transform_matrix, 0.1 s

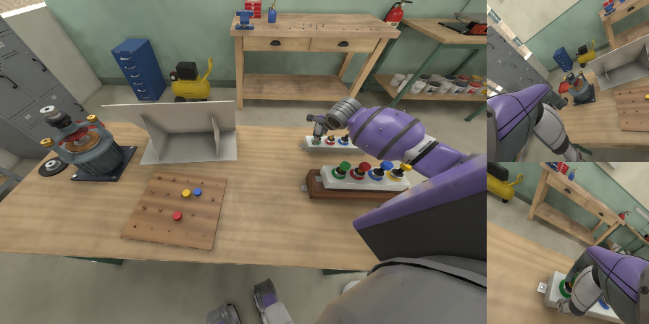R 474 -506 85, 0 0 -100, 75 -66 0, 22, tips 15 20 124, 16 70 125, 6 44 74, -10 40 66. L 339 383 429, 0 0 -100, -100 0 0, 96, tips 15 12 123, 21 -106 124, 4 -106 125, -12 -107 122. Base. Head -24 53. Camera 146 -30 567, 55 -25 -80, -41 -91 0
right matrix: 0.661 0.750 0.002 0.474 0.750 -0.661 0.003 -0.506 0.004 -0.001 -1.000 0.085; gripper: 0.022; thumb: 0.015 0.020 0.124; index: 0.016 0.070 0.125; middle: 0.006 0.044 0.074; ring: -0.010 0.040 0.066
left matrix: 0.000 -1.000 0.002 0.339 -1.000 0.000 -0.002 0.383 0.002 -0.002 -1.000 0.429; gripper: 0.096; thumb: 0.015 0.012 0.123; index: 0.021 -0.106 0.124; middle: 0.004 -0.106 0.125; ring: -0.012 -0.107 0.122
base: 0.000 0.000 0.000
head: -0.420 0.926

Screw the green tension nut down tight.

right matrix: 0.662 0.749 0.002 0.474 0.749 -0.662 0.002 -0.521 0.003 0.001 -1.000 0.085; gripper: 0.025; index: 0.015 0.075 0.126
left matrix: 0.000 -1.000 0.002 0.339 -1.000 0.000 -0.002 0.382 0.002 -0.002 -1.000 0.429
head: -0.423 0.926
